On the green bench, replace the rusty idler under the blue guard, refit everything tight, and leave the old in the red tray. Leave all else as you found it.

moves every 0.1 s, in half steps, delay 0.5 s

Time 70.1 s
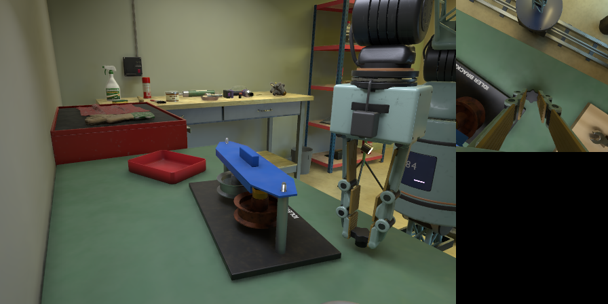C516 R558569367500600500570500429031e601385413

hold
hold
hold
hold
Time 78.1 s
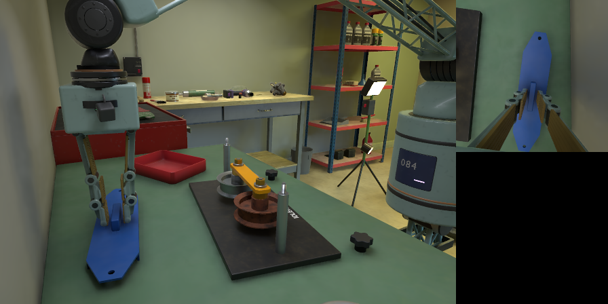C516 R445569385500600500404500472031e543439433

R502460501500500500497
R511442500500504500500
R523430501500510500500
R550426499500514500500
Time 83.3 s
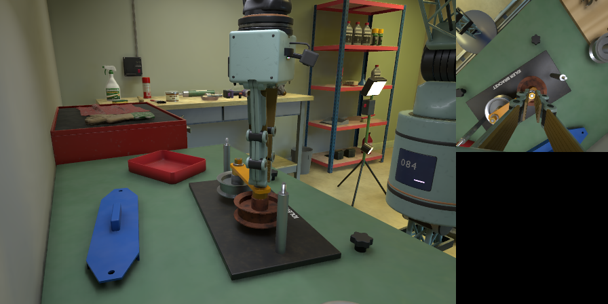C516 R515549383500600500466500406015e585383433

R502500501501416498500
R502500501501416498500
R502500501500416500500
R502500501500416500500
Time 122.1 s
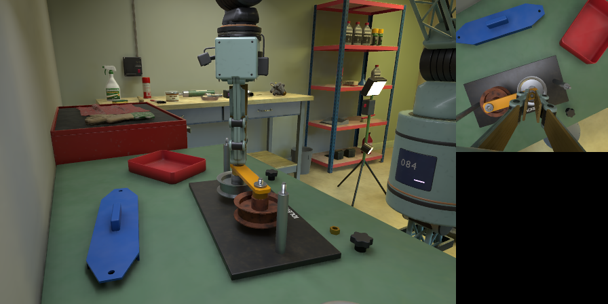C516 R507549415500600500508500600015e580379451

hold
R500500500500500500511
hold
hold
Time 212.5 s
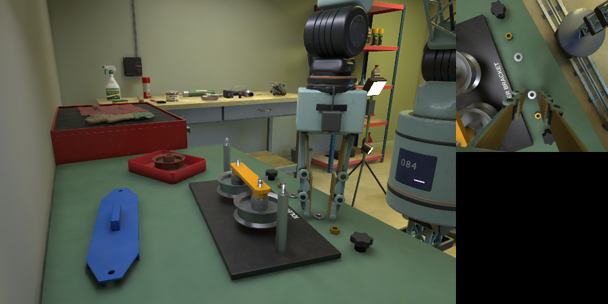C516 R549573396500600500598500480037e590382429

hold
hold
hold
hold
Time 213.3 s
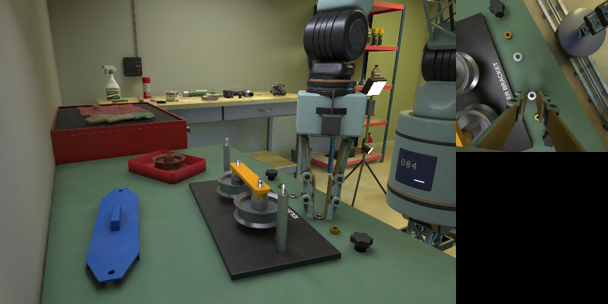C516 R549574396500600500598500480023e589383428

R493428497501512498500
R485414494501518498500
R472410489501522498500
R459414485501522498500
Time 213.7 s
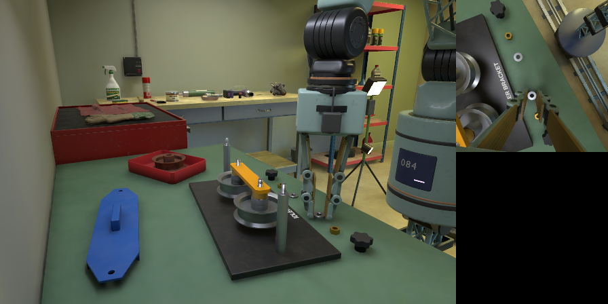C516 R549572396500600500598500480023e590382429

R440426478501522498500
R427442472502522501500
R416460468502522501500
R410478466499522502500
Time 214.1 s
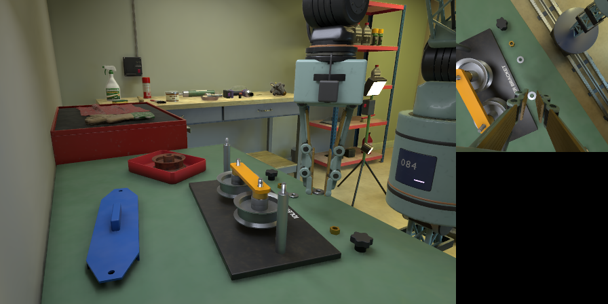C516 R547557395500600499595500470023e596374434

R412496466499522502500
R427512472499522502500
R449522481498520504500
R471526491498516506500
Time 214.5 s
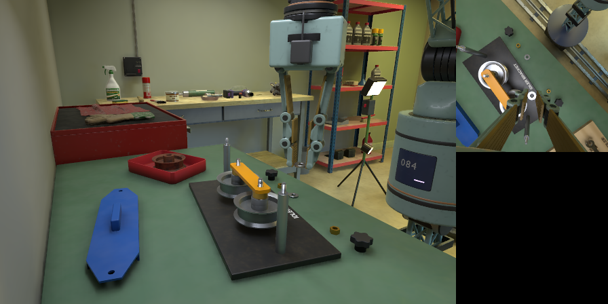C516 R534542390501600500589499455023e598371439

R491520496498510506500
R498512499
hold
hold
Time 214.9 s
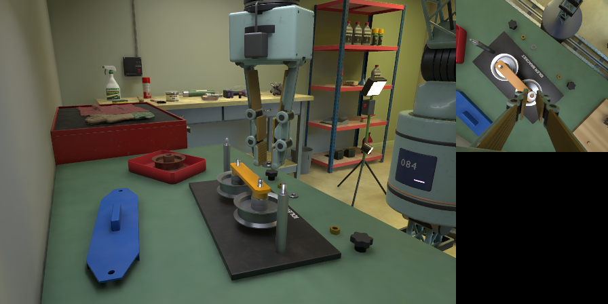C516 R518541384502600501581499441023e590378436

hold
R500504500
R500508500
R500512500
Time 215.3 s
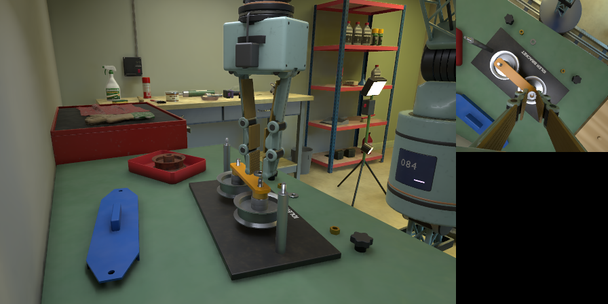C516 R516545383500600500577500437023e587381434

R502516501
R502520501
R500520500
R500514500
R500508500
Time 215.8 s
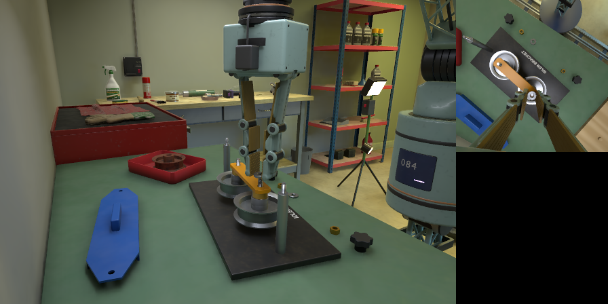C516 R516546383500600500577500437023e587381434

R500504500
hold
hold
R500502500500500500511
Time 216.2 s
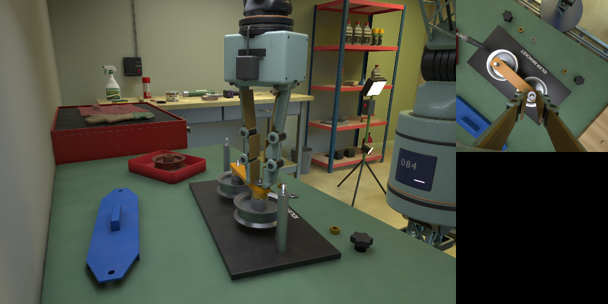C516 R516550384500600500577500437023e585383433

hold
hold
hold
R498496499
R498486499
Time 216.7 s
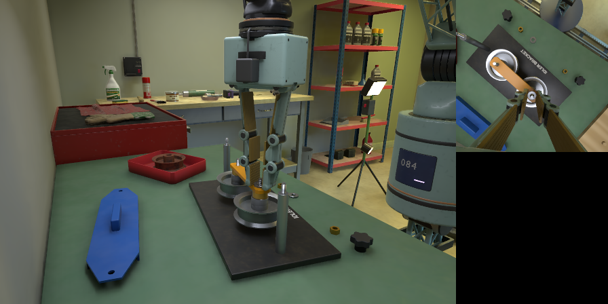C516 R516550384500600500577500437023e585384433

R503474508500500500503
R515466521
R529472544
R544484568
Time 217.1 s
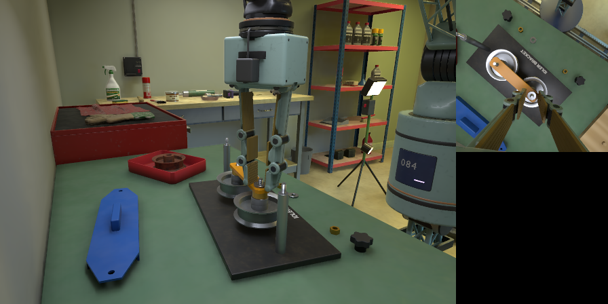C516 R516550384500600500577500437034e585384433

R552498584
R558508591
R558520591
R555530587
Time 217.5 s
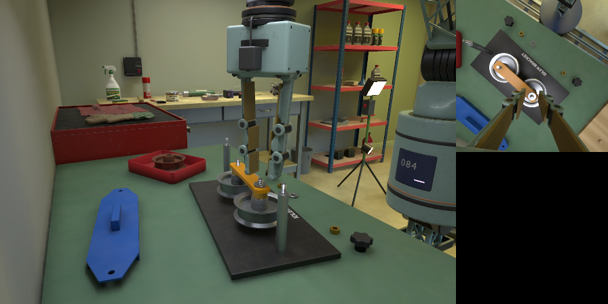C516 R518545386499600500577500437037e588380435

R549546581
R545564570
R536578556
R524582536
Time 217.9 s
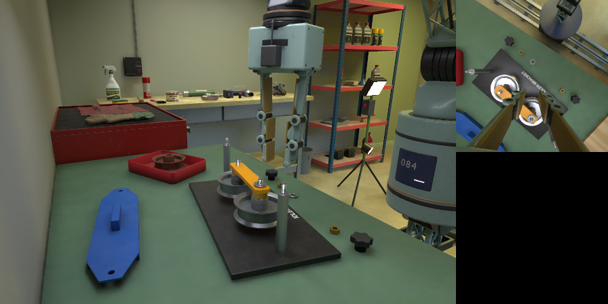C516 R527545401499600499577500437037e593371444

R514570519
R505550509
R503526503
R500510500
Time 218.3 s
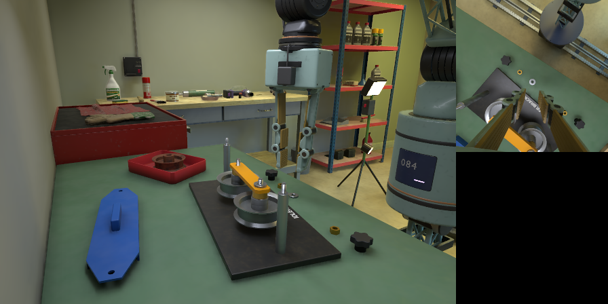C516 R539556420499600499577500437037e593369450

hold
hold
hold
R500508500
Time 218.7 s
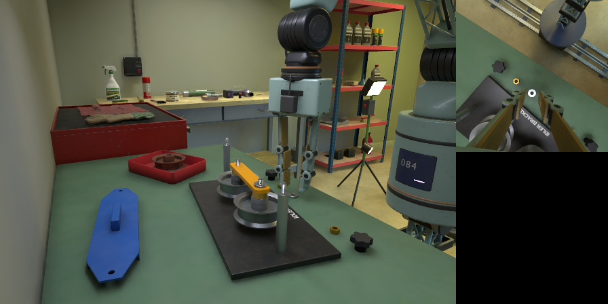C516 R541569423500600500577500437037e585377447

R500516500
R500522500
R500518500
R500510500
hold
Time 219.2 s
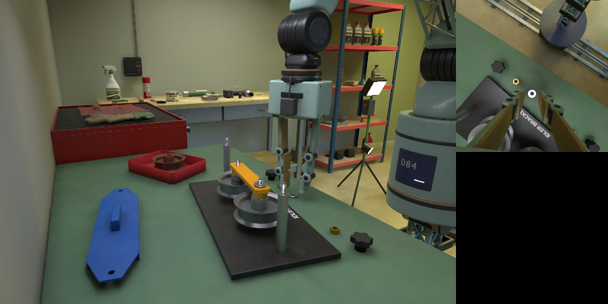C516 R541570423500600500577500437037e584378447

hold
R500502500500500500463
hold
hold
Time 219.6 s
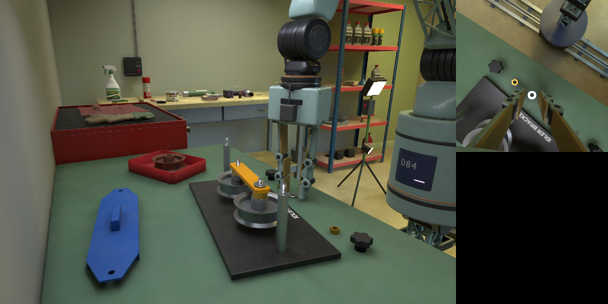C516 R541573423500600500577500437037e581380445

hold
hold
hold
hold
hold
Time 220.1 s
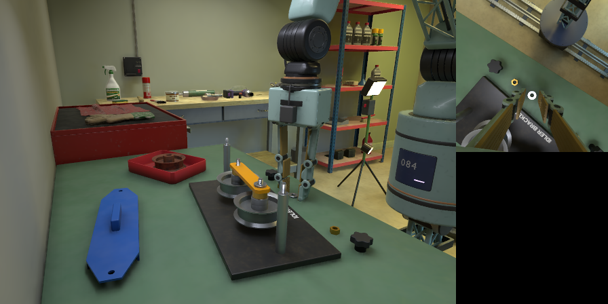C516 R541574423500600500577500437037e581380445

R500498500
R500492500
R500482500
R498460499
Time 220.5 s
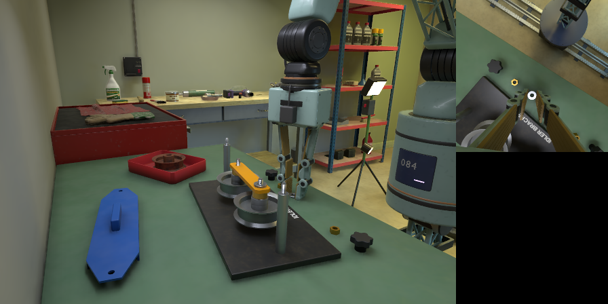C516 R541574423500600500577500437023e581381445

R496438500
R488420497
R478410495
R463412491
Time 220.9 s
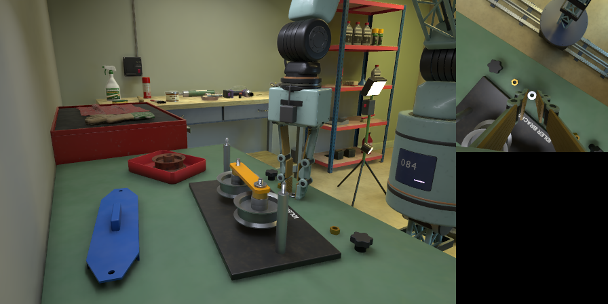C516 R541574423500600500577500437023e581380445

R447418487
R430436482
R418450479
R410470476
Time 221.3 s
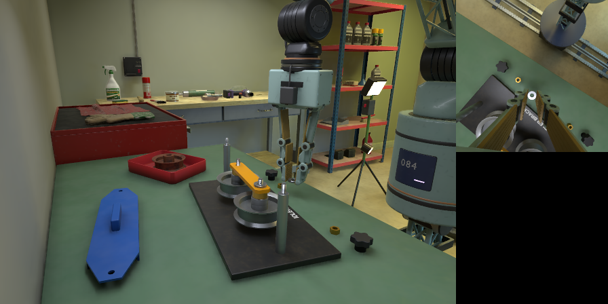C516 R540562423499600500577501437023e589373450

R407484475
R418504479
R433518484
R459526490
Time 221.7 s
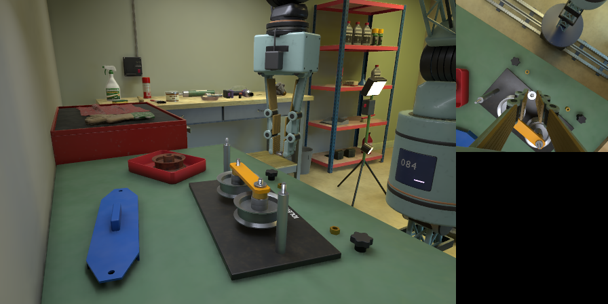C516 R530545421500600500577500437023e594367455

R481524494
R494514498
R500506500
hold
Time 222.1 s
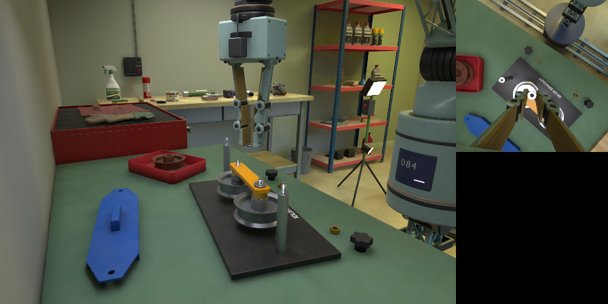C516 R512540416502600501577499437023e586373453

hold
R501504498
R501508498
R500514500
